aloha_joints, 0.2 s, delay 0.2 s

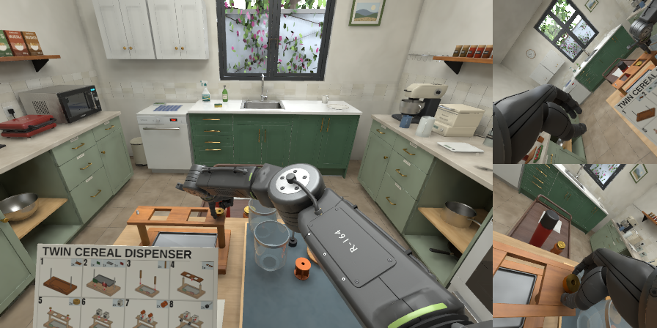R joints 94 17 -118 49 72 -73 96, 701 -239 186, 0 0 -100, 57 -82 0, 22, tips 13 15 104, 13 64 106, 5 37 62, -8 33 55, -18 33 50. L joints 115 73 -92 96 102 -52 -9, 572 331 455, 36 -11 -93, -79 50 -36, 16, tips 13 -25 105, 20 -53 105, 5 -54 106, -8 -34 55, -18 -33 50. Torso joints 852. Base. Head -28 27. Camera 136 -41 671, 78 -41 -46, -47 -88 0
[2.007, 1.277, -1.614, 1.680, 1.784, -0.905, -0.152, 0.20, 0.013, -0.025, 0.105, 0.020, -0.053, 0.105, 0.005, -0.054, 0.106, -0.008, -0.034, 0.055, -0.018, -0.033, 0.050, 1.645, 0.297, -2.063, 0.863, 1.264, -1.266, 1.672, 0.28, 0.013, 0.015, 0.104, 0.013, 0.064, 0.106, 0.005, 0.037, 0.062, -0.008, 0.033, 0.055, -0.018, 0.033, 0.050, 0.852, 0.000, 0.000, 0.000, -0.485, 0.476]

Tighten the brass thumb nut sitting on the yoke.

[2.008, 1.278, -1.614, 1.682, 1.784, -0.905, -0.151, 0.21, 0.013, -0.024, 0.105, 0.020, -0.053, 0.105, 0.005, -0.053, 0.106, -0.008, -0.034, 0.055, -0.018, -0.033, 0.050, 1.670, 0.329, -2.067, 0.969, 1.247, -1.292, 1.736, 0.28, 0.013, 0.015, 0.104, 0.013, 0.064, 0.106, 0.005, 0.037, 0.062, -0.008, 0.033, 0.055, -0.018, 0.033, 0.049, 0.852, 0.000, 0.000, -0.001, -0.485, 0.476]
